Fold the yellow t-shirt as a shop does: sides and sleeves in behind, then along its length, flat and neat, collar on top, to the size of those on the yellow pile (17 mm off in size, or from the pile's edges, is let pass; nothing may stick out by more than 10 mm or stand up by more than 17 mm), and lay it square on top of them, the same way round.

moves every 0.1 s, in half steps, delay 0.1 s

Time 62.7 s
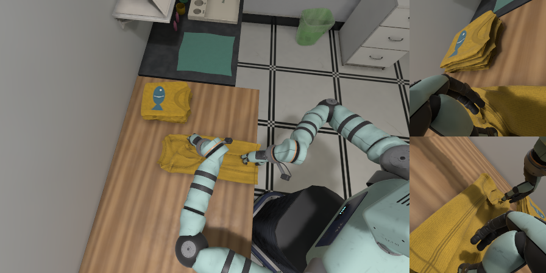C569 R547711302500600500402500520030t513518604i518561605m504561605e622687347 L493710319500600500571500430030t513482604i518439605m504440605e492663230

hold
hold
hold
B499498502
B498492509
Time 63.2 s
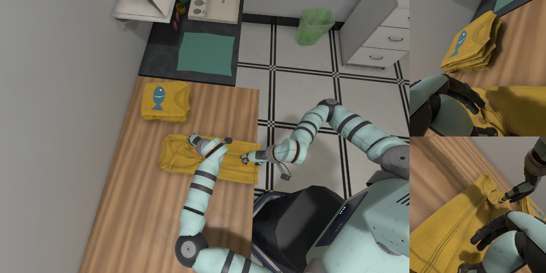C569 R547711301500600500402500519030t513518604i518561605m504561605e622687347 L493710319500600499572500430030t513482604i518439605m504440605e492663230

B495482520
B492472532
B490462544
B489453553
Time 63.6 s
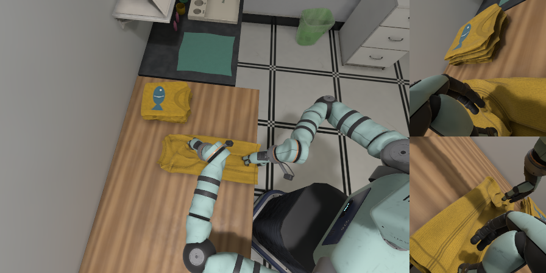C569 R549711300500600500401500512030t513518604i518561605m504561605e621687351 L494710314500600500576500436030t513482604i518439605m504440605e498663226

B487446561
B486441567
B486438571
B486436572
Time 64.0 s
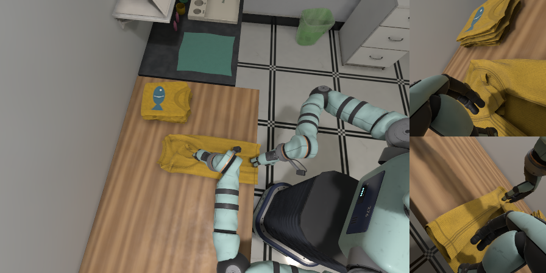C569 R559711300500600500401500490030t513518604i518561605m504561605e617687365 L502710301500600500589500454030t513482604i518439605m504440605e527663215

B486437571
B486439569
B487443565
B488448559
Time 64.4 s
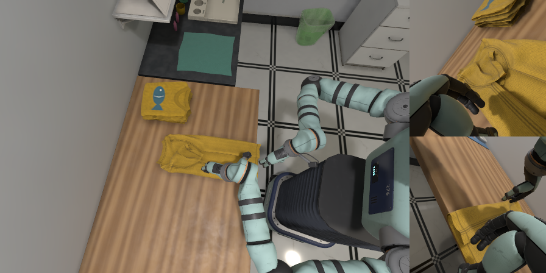C569 R566711301500600500404500471030t513518604i518561605m504561605e612687375 L510710292500600500596500471030t513482604i518439605m504440605e547663212

B489456550
B491465540
B494475529
B496485518
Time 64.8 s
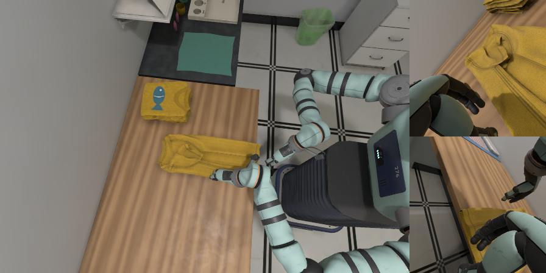C569 R572711303500600500409500458030t513518604i518561605m504561605e605687383 L517709286500600499599500485030t513482604i518439605m504440605e568663212

hold
hold
hold
hold
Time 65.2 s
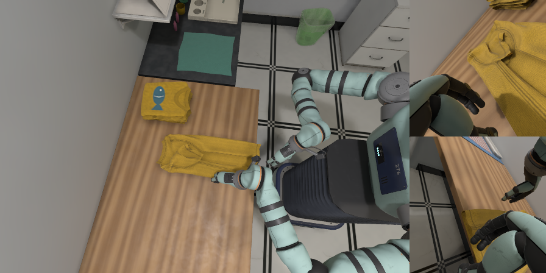C569 R572711303500600500410500456030t513518604i518561605m504561605e604687384 L518710284500600500599500488030t513482604i518439605m504440605e572663212

hold
hold
hold
hold
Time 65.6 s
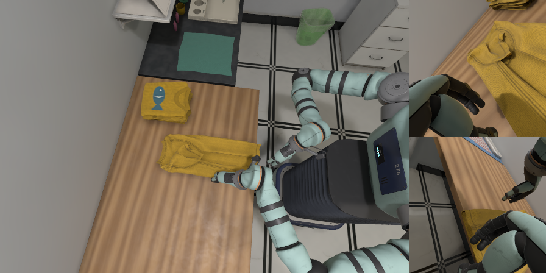C569 R572711303500600500410500456030t513518604i518561605m504561605e604687384 L518710284500600500599500487030t513482604i518439605m504440605e571663212

R502498501498502503500 L510496499502500504500
R503498507497504505500 L520492498503500507500
R504496509493506507500 L530490498506502509500
R502498511492508509500 L536492499507502511500
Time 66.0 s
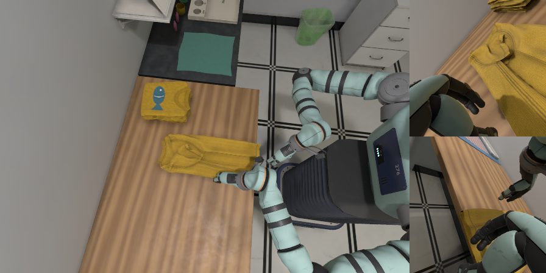C569 R572711304497600497409496459030t513518604i518561605m504561605e606688386 L522709284496600502599504487030t513482604i518439605m504440605e573663209

R503498514490510512500 L542492498508502514500
R502500515487510513500 L547492497510502518500
R503500518486512515500 L552492497512502519500
R502502520487514518500 L553494498512502519500
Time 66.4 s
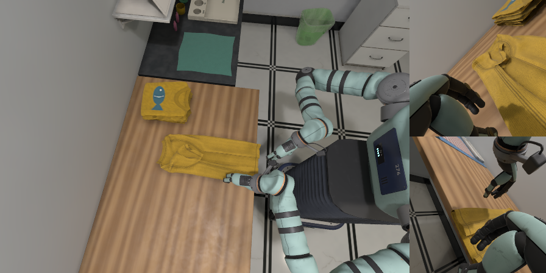C569 R572711307488599490407485466030t513518604i518561605m504561605e611691389 L530708284485598509598516486030t513482604i518439605m504440605e575665204

R501502517487512518500 L552496500513502520500
R501502517485512516500 L550498499513504520500
R501502517485514519500 L549500500512504519500e517526480
R503504518487512520500 L549502500510504521500e517526485
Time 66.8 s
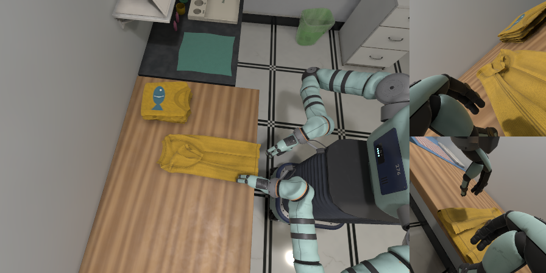C569 R571712311474595481407470478030t513518604i518561605m504561605e620697394 L540707284470594519594533486030t513482604i518439605m504440605e579671198

R502506520489510521500 L549502500512506522500
R500506519489510521500 L550506503513506520500
R501506517491510522500 L547508504512506519500
R501506517491510522500 L546510503512506519500
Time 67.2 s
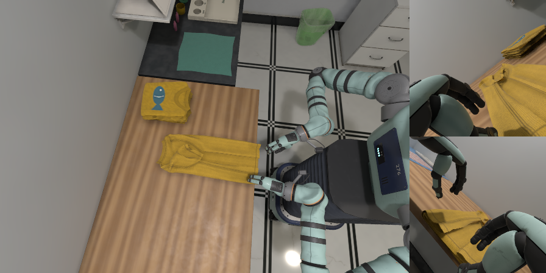C569 R571713315457587476412454488030t513518604i518561605m504561605e631702397 L550708284457585529587548487030t513482604i518439605m504440605e583678194

R501508517491510522500 L543512503513506520500e520534494
R501510517491510522500 L540514504512506522500e519530496
R499510513492510523500 L531514503512506522500e520528494
R499510509492510523500 L526516500513504520500e520522494
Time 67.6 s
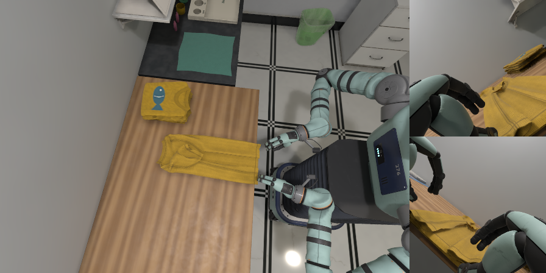C569 R570715319440575474422437499030t513518604i518561605m504561605e643707399 L559711285444573540576564489030t513482604i518439605m504440605e590688192

R500512504493510522500 L520520498509502520500e518522497
R500512500496508521500 L513518499503502521500e515522502
R500512500499506521500 L508522498502500520500e511522505
R498514499499504521500 L507524500503500518500
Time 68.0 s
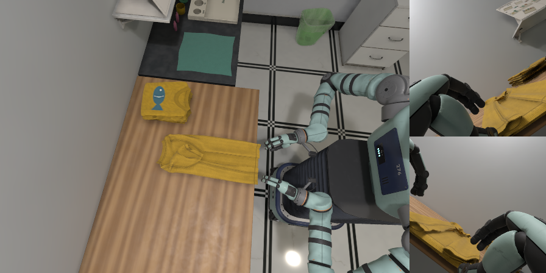C569 R569718319427564476433426506030t513518604i518561605m504561605e649711396 L562716285435562544565575491030t513482604i518439605m504440605e593693192

R497514501498504518500 L507522500502500515500
R497514501498504515500 L506520499501500513500
R494514501500502512500e497504493 L500520500502502511500
R490514501501500510500 L493520500501502510500
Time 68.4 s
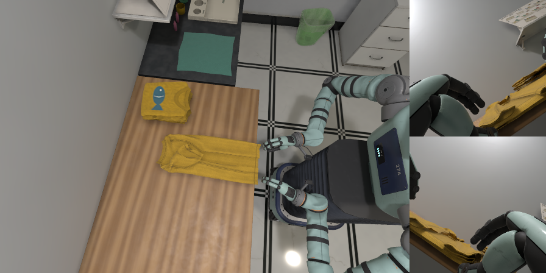C569 R568722319420555477442419508030t513518604i518561605m504561605e651713394 L563721285429555545558581492030t513482604i518439605m504440605e595696193

R487514501502500508500 L490518501500500507500
R489512502501500506500 L492514502501500506500
R494504501 L496506500
L500500500
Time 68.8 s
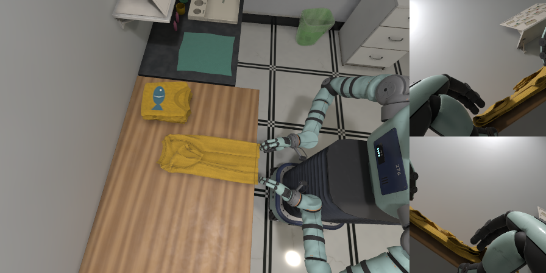C569 R565725320417551477446416507030t513518604i518561605m504561605e650714393 L561725286427550546553584492030t513482604i518439605m504440605e596698194

hold
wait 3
L501496498
R501498498 L499498497
hold
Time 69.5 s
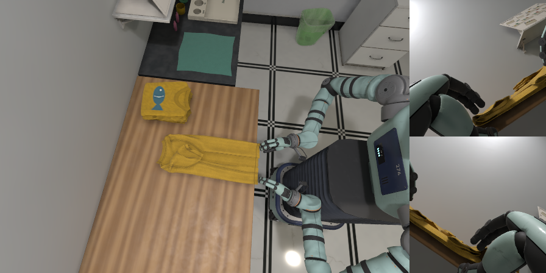C569 R565725320417551477446416507030t513518604i518561605m504561605e650714393 L560725285427551546553584492030t513482604i518439605m504440605e596698194

hold
hold
R496492500 L498492503
R491490499 L493488507
R486490500 L487490506
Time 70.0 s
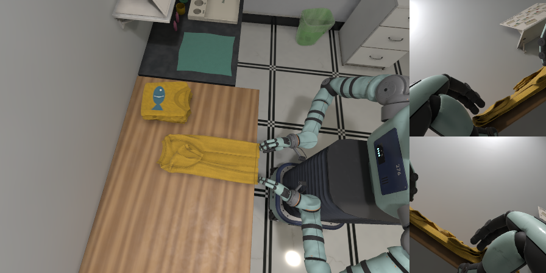C569 R564724319417551477446416507030t513518604i518561605m504561605e649714393 L560724286427551546553584492030t513482604i518439605m504440605e595697194

R482492503 L483492504
R482494503 L480496502e486490508
R482498503 L480498502e486490508
R485502502 L485502502e491496506
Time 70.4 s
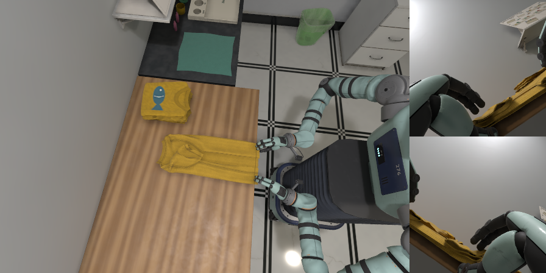C569 R559724320417551477446416507030t513518604i518561605m504561605e646713392 L555724287427551545553584492030t513482604i518439605m504440605e593695196

R489504502 L490504501e497500505
R494506501 L496506500e500502504
R500508500 L498508499e501502506
R503506499 L502508501
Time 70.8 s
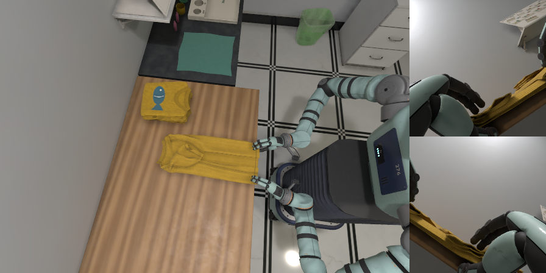C569 R557725320417551477446416507030t513518604i518561605m504561605e645713392 L553725287427550545553584492030t513482604i518439605m504440605e592696196

R503504499 L504504500
R506502499 L507500500
R510498499 L508498498
R510496499 L508496498
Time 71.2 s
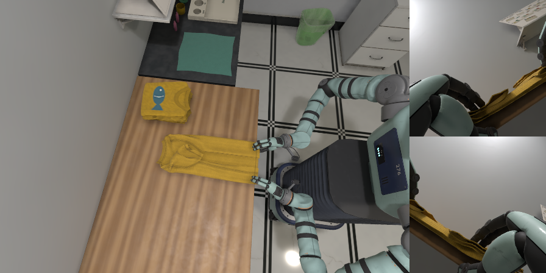C569 R558726320417551477446416507030t513518604i518561605m504561605e646714392 L554727287427551545553584492031t513482604i518439605m504439605e593696196

L507496500
R504496498 L504496500
hold
hold
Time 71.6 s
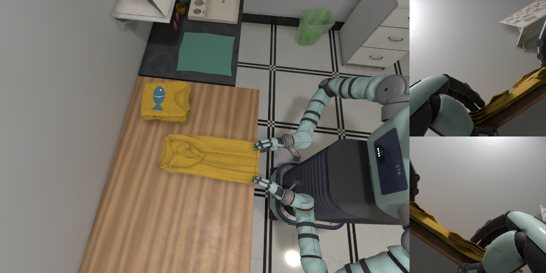C569 R559726320417551477446416507030t513518604i518561605m504561605e646714392 L555726287427551545553584492031t513482604i518439605m504439605e593697196

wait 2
Rt500505500i500495500m500495500 Lt500496500i500504500m500505500
R502496501 L503496499
Ri500495500 Lt500496500i500504500
Rt500504500i500495500m500495500 Lt500496500i500504500m499505500
Rt500504500i500495500m500495500 Lt500496500i500504500m499505500
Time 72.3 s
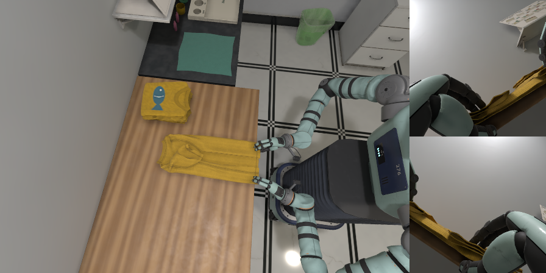C569 R559726320417551477446416507022t513523604i518556605m504558605e646714392 L555726287427551545553584492023t513479604i518443605m504442605e593697196

Ri500494500m500494500 Lt500496500i500504500m500506499
Rt500504500i500493499m500493499 Lt500496500i500504500m500505499
Rt500504500i500493499m500497499 L500498500t500497500i500505500m500502499
Rt500504500i500492499m500498499 Lt500496500i500505500
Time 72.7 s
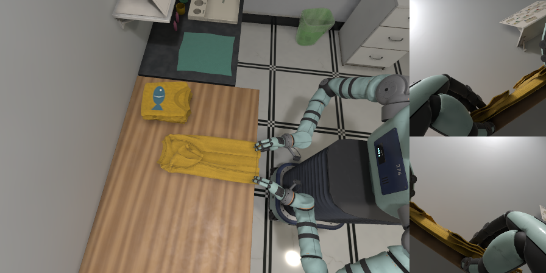C569 R559726320417551477446416507015t513527605i518552606m504556606e646714392 L555726287427550546553584492016t513474604i518447605m503444606e593696196

Rt500505500i500497499 Li500506500
R503500499500500500500t500505500 Lt499496500i500507499
Rt500505500 Lt499496500i500505499
Rt500505500 Li499503499
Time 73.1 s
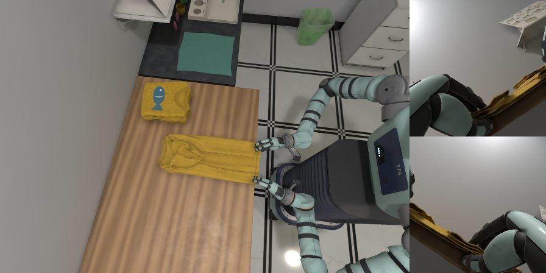C569 R559726320417551477447416507010t513531605i518552606m504556606e646714392 L555726287427550546553584492011t513470604i518449606m503444606e593696196

Rt500505500 Lt500496500
Rt500506500 Lt500496500
Rt500506499i499497499 Lt500496500i500503499
Rt500509497i499492498m500495498 Lt500496500
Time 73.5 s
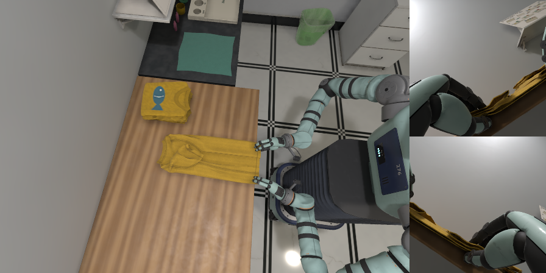C569 R559726320417551477447416507006t513536605i518553606m504556606e646714392 L555726287427550546553584492008t513467604i518448606m503444606e593696196

Rt502524489i498480493m500488496 Lt500495500
Rt505536477i498471486m500483493 Lt500495500
Rt506538475i499470485m501483493 Li500504499
Rt506533480i500473487m501486494 Lt502484493i499514495m500507498
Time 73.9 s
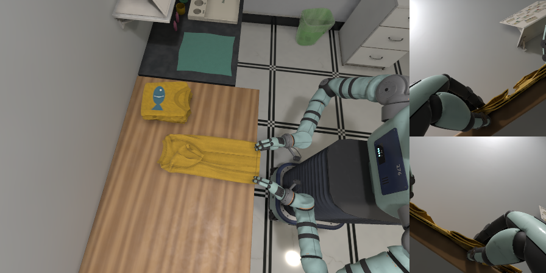C569 R559725320417550477447416507001t512540604i517552606m503554605e646714392 L555726287427550546553584492005t512463605i518448606m503444606e593696196

Rt504528484i499476489m501488495 Lt503475488i498521492m501511496
R500502500t503524488i499479492m500490496 Lt502481492i499517494m501509497
R501500498t502519492i499483494m500492497 L501498498t502488495i501514496m500506498
R501498498t501514495i498486496m500493498 L499498497t503493498i504511498m500503500
